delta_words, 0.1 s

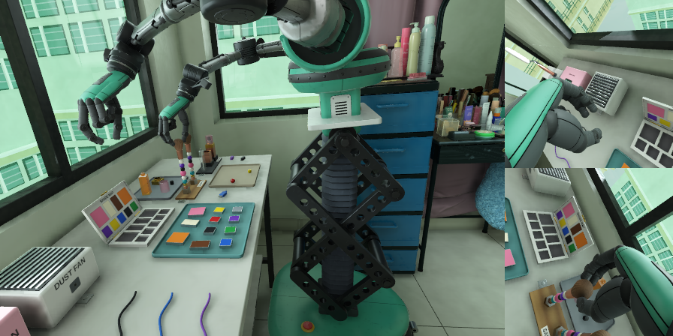R -261 218 921, 0 100 2, -82 1 -58, 24, tips 14 27 124, 24 67 125, 6 65 125, -10 40 60, -21 40 54. L -332 127 632, 0 100 0, 65 0 76, 24, tips 15 -27 125, 24 -67 126, 6 -67 125, -10 -40 66, -21 -39 60. Base. Camera 414, -3 34 94, 100 8 0

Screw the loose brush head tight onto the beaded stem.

R left 1 up 2 near 1 cw 25 tipleft 1 close 15t503512497i499493498m500495498r500501497l500500498 L right 0 open 1t500500500i500500500m500499500r500500500l500500500 B500500500
